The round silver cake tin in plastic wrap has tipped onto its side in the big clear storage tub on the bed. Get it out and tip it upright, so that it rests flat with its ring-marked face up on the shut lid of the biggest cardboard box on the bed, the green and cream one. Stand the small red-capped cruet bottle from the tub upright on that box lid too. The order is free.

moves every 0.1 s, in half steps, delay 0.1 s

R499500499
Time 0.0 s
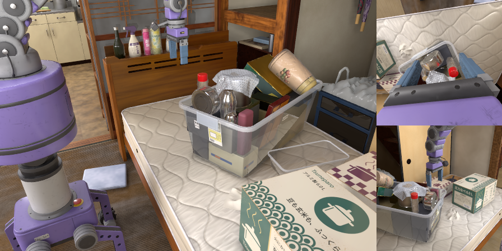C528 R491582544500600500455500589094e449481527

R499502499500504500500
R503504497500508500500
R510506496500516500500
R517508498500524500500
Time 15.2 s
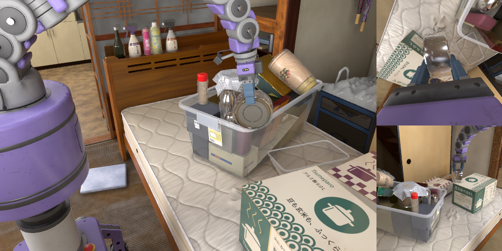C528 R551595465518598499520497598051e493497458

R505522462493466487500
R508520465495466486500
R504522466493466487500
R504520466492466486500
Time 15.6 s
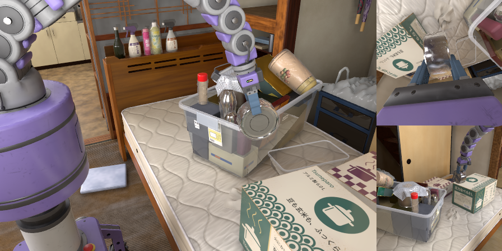C528 R552600456528596501493501600051e492497451

R504520469492466486500
R502522468493466484500
R502522468492468483500
R500524467491468484500
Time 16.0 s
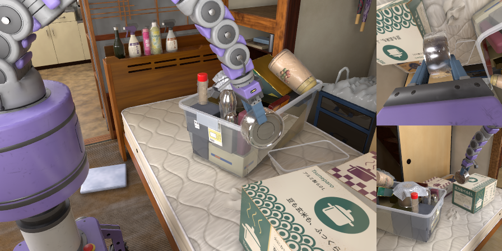C528 R553604448539592505468509594051e491499443

R500522470492468483500
R500520470491470481500
R497520470489470480500
R498518472489470480500
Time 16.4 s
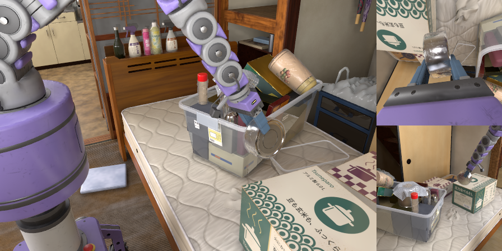C528 R553609440550586509448521583051e490503433

R497518473491472478500
R494518473489472477500
R495516474488472476500
R495514474488474476500
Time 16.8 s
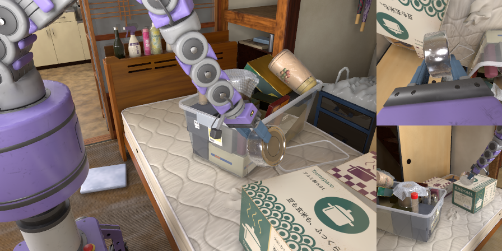C528 R553613432561578514437538567051e489509422

R494516473488476476500
R492516471485478473500
R492516471487480471500
R490520471485482473500
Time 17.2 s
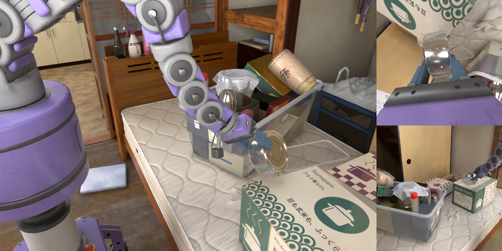C528 R551616425573566519435557551051e487516413

R488522470484482471500
R490520471483484470500
R491518470481488468500
R490522469481490468500
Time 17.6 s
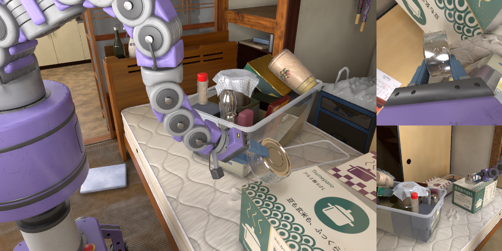C528 R549619419582553521443573536051e486527405

R488524470481492468500
R490522469480496467500
R487524468478498468500
R487522468478500468500
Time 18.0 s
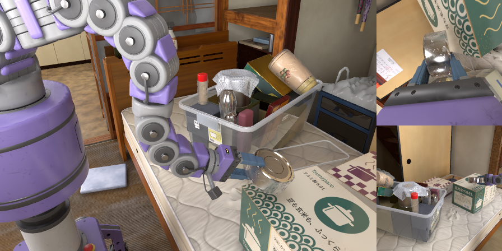C528 R546624411592533520464591519051e483543398

R485524470480500470500e474584440
R488524473481502471500e472584441
R488522476482504475500
R491516481485504481500
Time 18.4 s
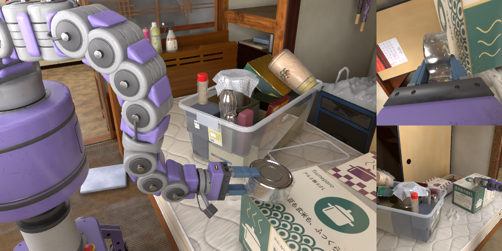C528 R543629404598514515485599505051e479561390

R492512491492502488500
R497504497496500493500
hold
R501502501
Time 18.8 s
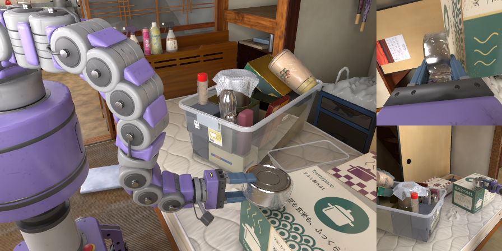C528 R542630401599507513493600499051e476569386

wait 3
R503502503
R506504503
hold
hold
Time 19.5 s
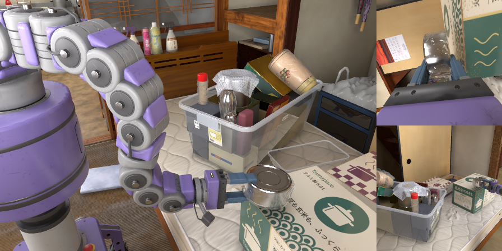C528 R542631401599507513493600499051e476569386

hold
R500510503
R498520504
R497526503
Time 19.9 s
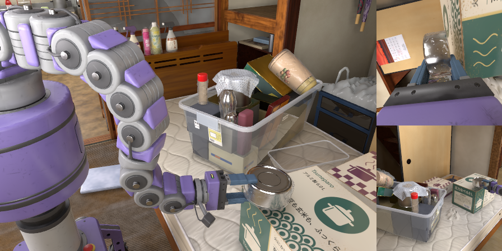C528 R543632401599507513493600499051e476570386

R497530503
R499526501
R499520501500500500539
R500512503
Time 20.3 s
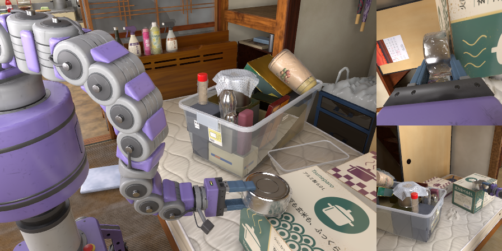C528 R542638401599507513493600499051e475576386

hold
hold
hold
hold
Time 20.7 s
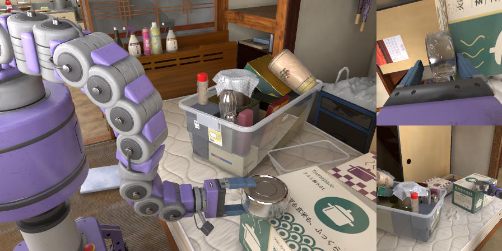C528 R542638401599507513493600499083e475577386

R499502501
R487502501
R475500499
R468492498
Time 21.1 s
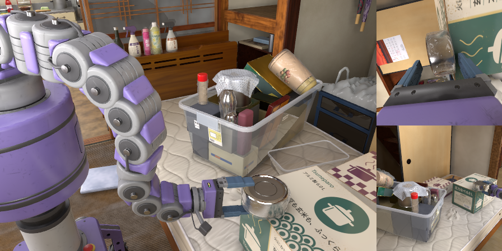C528 R540638401599507513493600499090e474577385

R466482496
R479466501
R501456504
R522470506
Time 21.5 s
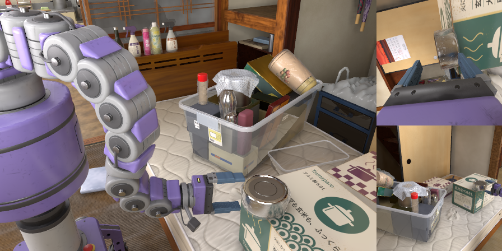C528 R534634400599507513493600499090e471573381

R534490510
R539500510
R539502507
R539502507
